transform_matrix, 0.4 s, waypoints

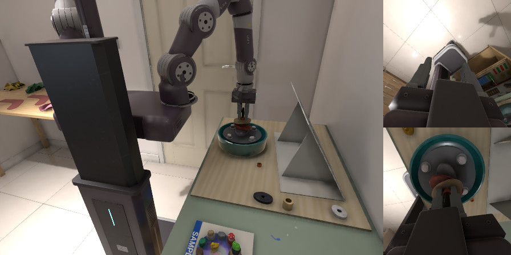R 271 -398 954, 0 0 -100, -6 -100 0, 18. L 295 356 1006, 0 0 -100, 58 -82 0, 66. Base. Camera -603 -441 1367, 84 27 -47, 28 -96 -6
right matrix: 0.998 -0.058 -0.003 0.271 -0.058 -0.998 0.002 -0.398 -0.003 -0.002 -1.000 0.954; gripper: 0.018
left matrix: 0.816 0.578 -0.001 0.295 0.578 -0.816 -0.001 0.356 -0.002 0.000 -1.000 1.006; gripper: 0.066
base: 0.000 0.000 0.000

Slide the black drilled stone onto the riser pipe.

right matrix: 0.998 -0.058 -0.003 0.271 -0.058 -0.998 0.003 -0.398 -0.004 -0.003 -1.000 0.956; gripper: 0.028
left matrix: 0.816 0.578 0.000 0.296 0.578 -0.816 -0.001 0.356 -0.001 0.001 -1.000 1.006
